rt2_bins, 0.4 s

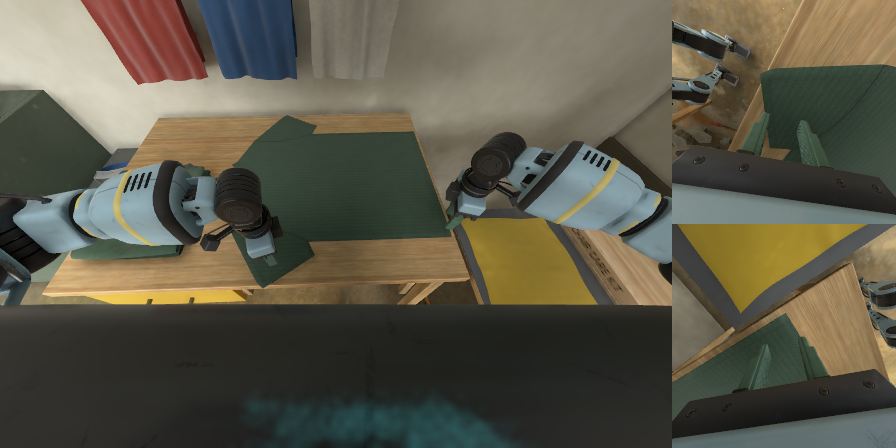R 496 -308 853, 0 0 -100, -96 28 0, 40. L 391 159 859, 0 0 -100, 94 34 0, 40. Base. Head 0 57. Camera 157 0 1352, 54 0 -84, 0 -100 0

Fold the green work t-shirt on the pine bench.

0 138 121 105 128 127 174 162 120 136 104 128 128 85 163 128 128 128 128 128
